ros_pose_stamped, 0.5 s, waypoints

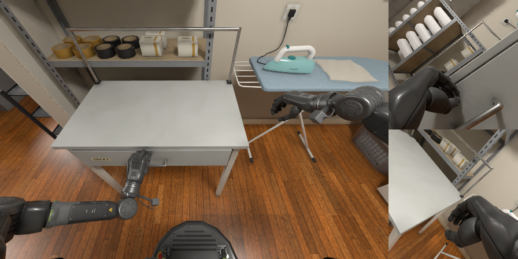R 492 -318 975, 21 12 -97, 86 46 24, 18, tips 15 31 125, 21 63 126, 4 63 125, -13 63 122, -27 65 109. L 429 205 773, 84 -9 -53, -53 7 -85, 1, tips 15 -38 124, 21 -55 125, 4 -54 125, -12 -57 122, -28 -58 109. Base. Head 0 49. Camera 84 -1 1385, 64 0 -77, 0 -100 0
right_pose: {position: {x: 0.4924, y: -0.3176, z: 0.9748}, orientation: {x: 0.511, y: 0.851, z: 0.105, w: 0.062}}
right_gripper: {position: 0.0175}
right_thumb: {thumb_x: 0.0152, thumb_y: 0.0305, thumb_z: 0.1246}
right_index: {index_x: 0.0214, index_y: 0.0630, index_z: 0.1258}
right_middle: {middle_x: 0.0044, middle_y: 0.0630, middle_z: 0.1252}
right_ring: {ring_x: -0.0125, ring_y: 0.0635, ring_z: 0.1218}
right_little: {little_x: -0.0272, little_y: 0.0655, little_z: 0.1095}
left_pose: {position: {x: 0.4290, y: 0.2047, z: 0.7726}, orientation: {x: -0.581, y: 0.655, z: -0.359, w: 0.324}}
left_gripper: {position: 0.0014}
left_thumb: {thumb_x: 0.0151, thumb_y: -0.0384, thumb_z: 0.1244}
left_index: {index_x: 0.0209, index_y: -0.0551, index_z: 0.1254}
left_middle: {middle_x: 0.0042, middle_y: -0.0544, middle_z: 0.1252}
left_ring: {ring_x: -0.0123, ring_y: -0.0569, ring_z: 0.1221}
left_little: {little_x: -0.0279, little_y: -0.0584, little_z: 0.1092}
base: {forward: 0.0000, left: 0.0000, turn_left: 0.000}
head: {pan: -0.001, tilt: 0.849}

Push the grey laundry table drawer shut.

right_pose: {position: {x: 0.4925, y: -0.3177, z: 0.9747}, orientation: {x: 0.511, y: 0.851, z: 0.105, w: 0.062}}
right_gripper: {position: 0.0172}
right_thumb: {thumb_x: 0.0153, thumb_y: 0.0305, thumb_z: 0.1246}
right_index: {index_x: 0.0212, index_y: 0.0625, index_z: 0.1256}
right_middle: {middle_x: 0.0042, middle_y: 0.0626, middle_z: 0.1252}
right_ring: {ring_x: -0.0125, ring_y: 0.0641, ring_z: 0.1217}
right_little: {little_x: -0.0277, little_y: 0.0656, little_z: 0.1094}
left_pose: {position: {x: 0.4391, y: 0.2046, z: 0.7735}, orientation: {x: -0.580, y: 0.655, z: -0.359, w: 0.323}}
left_gripper: {position: 0.0046}
left_thumb: {thumb_x: 0.0150, thumb_y: -0.0378, thumb_z: 0.1243}
left_index: {index_x: 0.0209, index_y: -0.0554, index_z: 0.1253}
left_middle: {middle_x: 0.0038, middle_y: -0.0624, middle_z: 0.1273}
left_ring: {ring_x: -0.0131, ring_y: -0.0575, ring_z: 0.1227}
left_little: {little_x: -0.0279, little_y: -0.0591, little_z: 0.1093}
